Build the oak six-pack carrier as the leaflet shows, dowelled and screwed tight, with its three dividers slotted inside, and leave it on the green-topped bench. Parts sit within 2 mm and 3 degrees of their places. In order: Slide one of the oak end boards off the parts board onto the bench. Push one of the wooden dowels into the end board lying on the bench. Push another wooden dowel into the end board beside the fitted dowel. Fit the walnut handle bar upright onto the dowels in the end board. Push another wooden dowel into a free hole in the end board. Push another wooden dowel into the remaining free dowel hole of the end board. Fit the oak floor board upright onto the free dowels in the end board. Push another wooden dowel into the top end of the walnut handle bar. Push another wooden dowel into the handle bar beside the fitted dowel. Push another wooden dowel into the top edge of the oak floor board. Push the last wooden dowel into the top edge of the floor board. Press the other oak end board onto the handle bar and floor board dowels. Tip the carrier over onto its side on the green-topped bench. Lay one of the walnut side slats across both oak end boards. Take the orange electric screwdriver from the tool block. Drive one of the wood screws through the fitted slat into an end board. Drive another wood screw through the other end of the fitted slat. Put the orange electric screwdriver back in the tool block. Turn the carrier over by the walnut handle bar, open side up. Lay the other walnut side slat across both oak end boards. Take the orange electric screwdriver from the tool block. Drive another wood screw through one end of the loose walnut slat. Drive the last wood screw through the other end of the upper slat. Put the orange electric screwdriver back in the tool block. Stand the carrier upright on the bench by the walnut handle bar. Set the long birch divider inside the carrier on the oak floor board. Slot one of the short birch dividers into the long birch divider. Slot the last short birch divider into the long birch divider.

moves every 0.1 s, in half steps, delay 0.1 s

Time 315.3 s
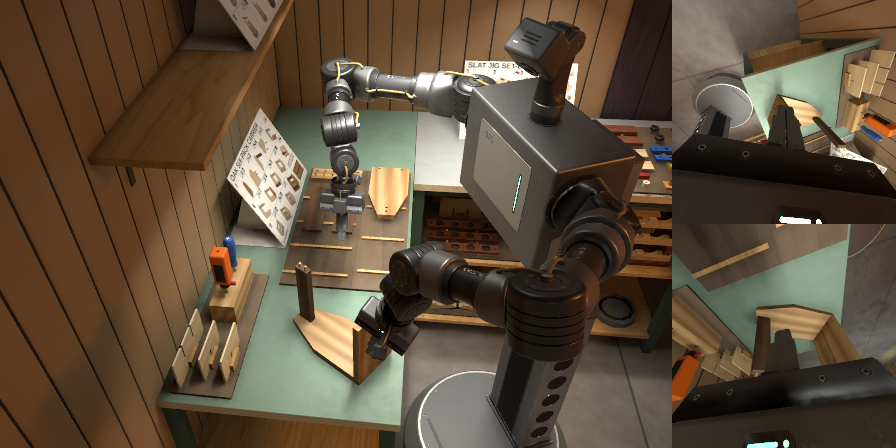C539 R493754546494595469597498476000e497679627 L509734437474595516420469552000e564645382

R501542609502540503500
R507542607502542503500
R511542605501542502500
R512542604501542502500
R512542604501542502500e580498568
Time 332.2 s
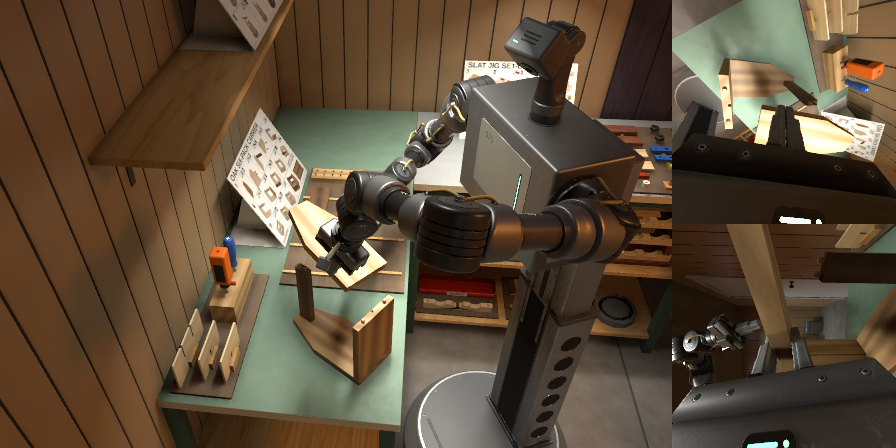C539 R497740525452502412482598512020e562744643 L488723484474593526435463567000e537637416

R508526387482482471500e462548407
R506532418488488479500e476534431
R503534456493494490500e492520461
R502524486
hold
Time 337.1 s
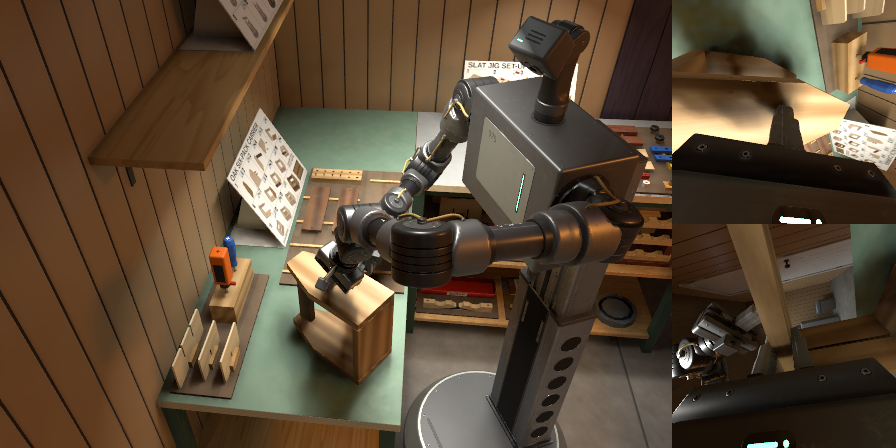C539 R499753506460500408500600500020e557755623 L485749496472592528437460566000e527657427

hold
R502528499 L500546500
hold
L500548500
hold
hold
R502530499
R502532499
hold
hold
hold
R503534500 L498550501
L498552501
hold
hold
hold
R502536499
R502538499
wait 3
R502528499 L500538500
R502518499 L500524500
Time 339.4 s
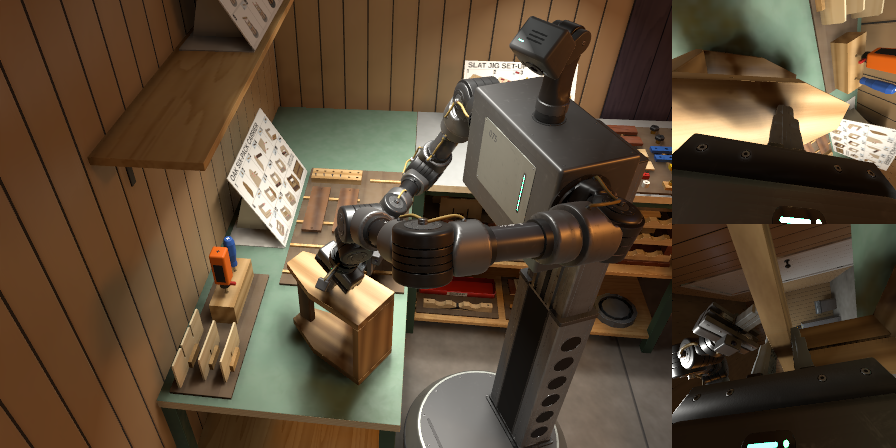C539 R499753506460499408500600499020e557755623 L485750496471592528437460566000e526658427

R502510499 L500510500
R502502499 L500496500
R503500500 L501482494
L504464488
L509438474e520446476
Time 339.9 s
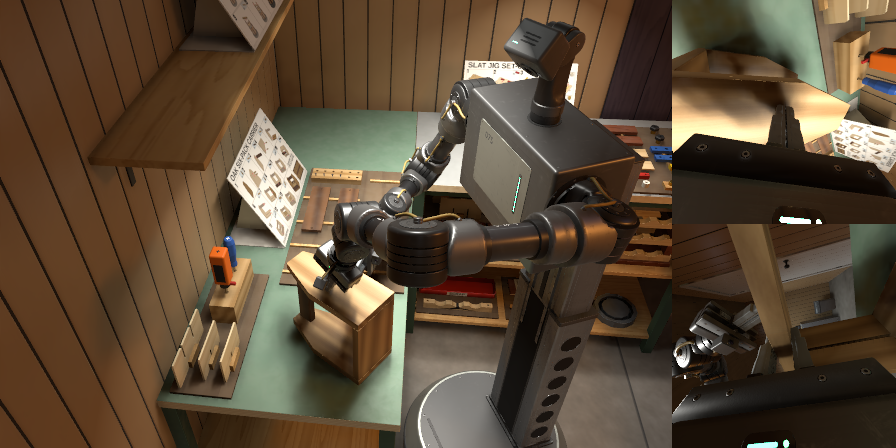C539 R499753506460500408500600500020e558756624 L485748496474593527436462567000e527655426

R502498499500500500500 L514422461
R493492490505500497500 L522426438499496498500
R482482478510500490500 L534446417498492497500
R466470458519500482500 L541474398498490497500
R456462445524502478500 L543494391498488497500
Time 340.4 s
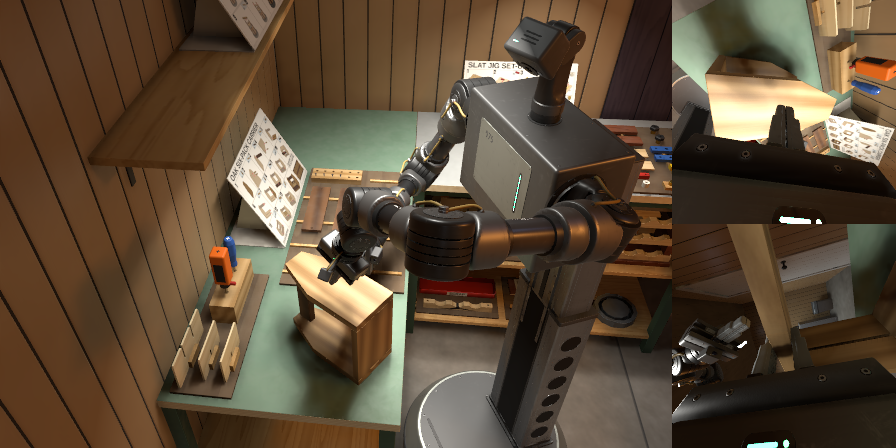C539 R497752504460504408503600503020e555755622 L489733485474593526434463565000e534644416

R459464441524508478500 L546506389498486497500e557494418
R469464446519516482500 L546508392498486497500
R484470457513524484500 L549506392498486497500
R496474463508530484500 L552506393497488495500
R502486472506534484500 L550506394497488495500
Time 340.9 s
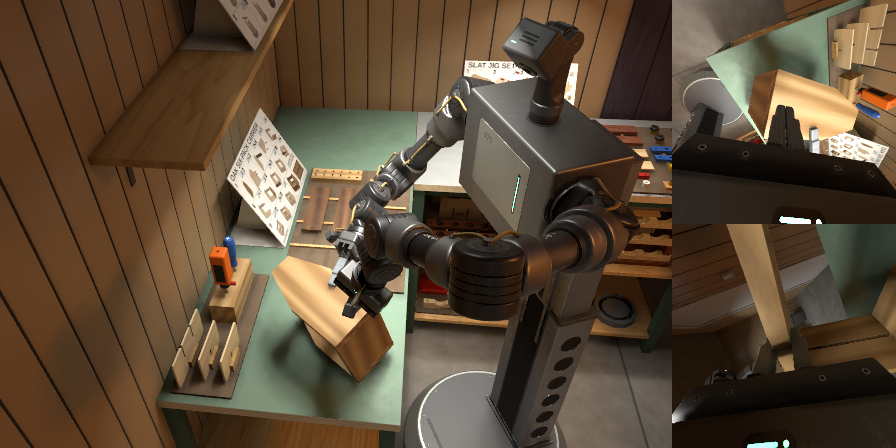C539 R488746491453535419527593524020e534753603 L500733456473594521426466557000e552643392

R501488477506534484500e521526419 L546506402498488497500e569504439
R500494486502528486500 L533506428499490498500
R500494493499522488500 L518502460
R499496498498520490500e516512460 L511502480497498500500
R503496500499520488500e466484475 L508500490497498500500
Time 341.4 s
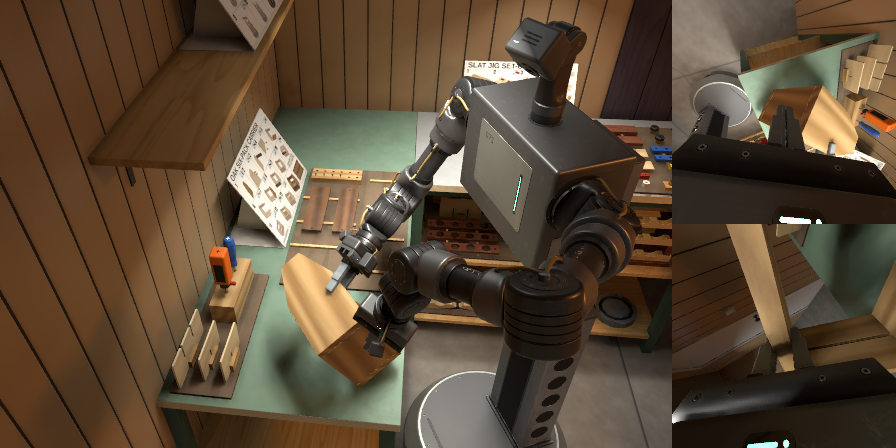C539 R487745487440545434542588522020e539758588 L508734438473595519421468552000e563644383

R506498501500518490500e414454492 L505502494
R508498497500514493500e371416498
R504500502501514494500e346384493 L503502498
R499500506503514493500
R494502516504522492500
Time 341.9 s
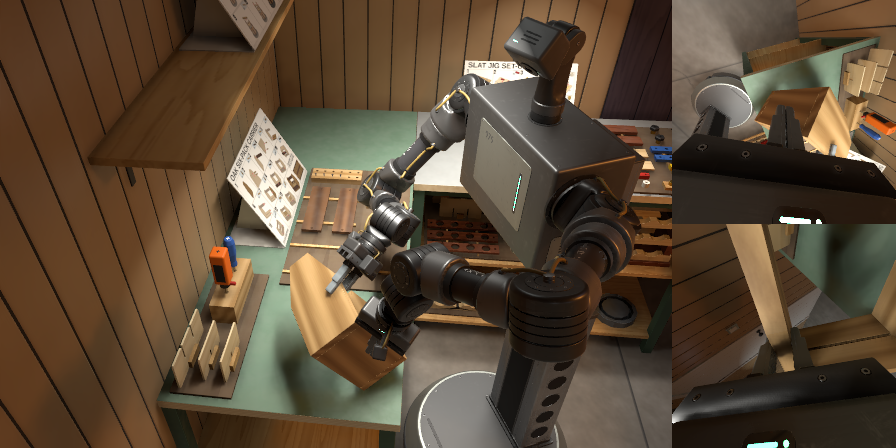C539 R488745486435552444554583515020e510737583 L509734436474595517420468552000e565644382

R491502521506530488500
R486500529505536487500
R494506529505536482500
R495504531499536481500
R495508535498536480500
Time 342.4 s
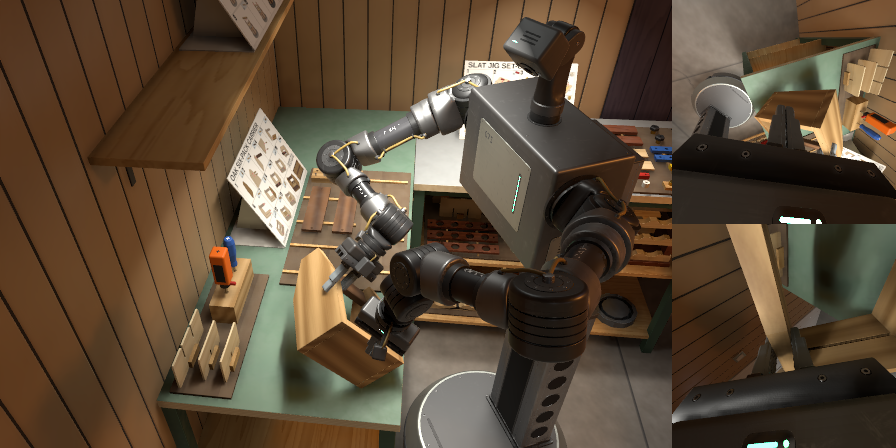C539 R486748491430561463564576505020e494712574 L509734436474595517420468552000e565644382

R494512541495536479500
R495518545494534477500
R489524547492532474500
R481530545491528470500e537574538
R467536540489520466500e566612542
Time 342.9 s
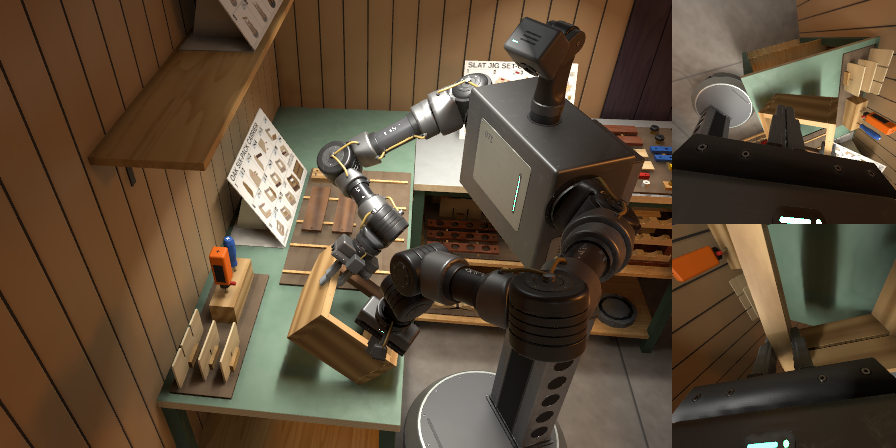C539 R484753500434573482575563483020e495714574 L509734436474595517421468552000e565644382

R457542536486514463500e593636528
R447546532483508463500e609632494
R445550526483506463500e608610456
R446552521483504463500e602584426
R450556516483504463500e587556402
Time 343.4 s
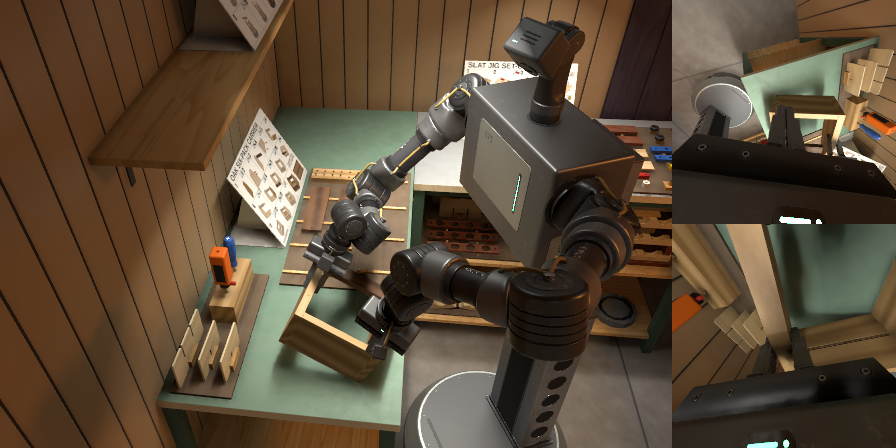C539 R472764509457588481588537471020e516743577 L509734437474595517420469552000e565644382

R457558516485504464500e564530396
R465558513487504468500
R474550508489504471500
R482540505492502479500
R488526501494502485500
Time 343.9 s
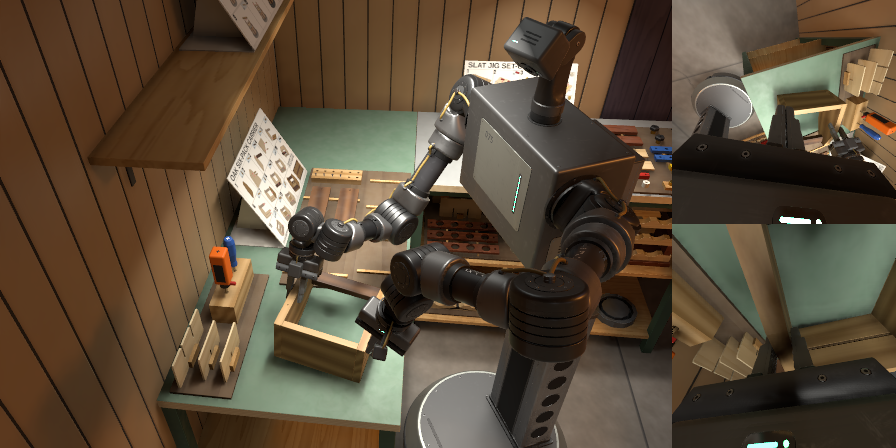C539 R462779513483594471594507468020e530749555 L509734436474595517421468552000e565644382

R494510499
R499498496
R501496494
hold
R502498496
